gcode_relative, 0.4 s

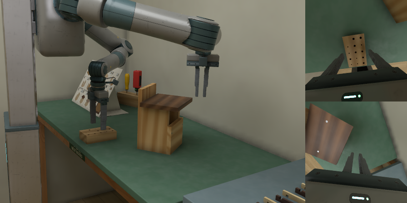R 586 -217 263, 0 0 -100, 89 -46 0, 20. L 222 79 73, 0 0 -100, 18 -98 0, 100. Base. Camera -179 -1509 599, 38 89 -25, 92 -38 3

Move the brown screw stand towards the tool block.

T2 G91 G1 X-0.1 Y1.5 Z-14.1
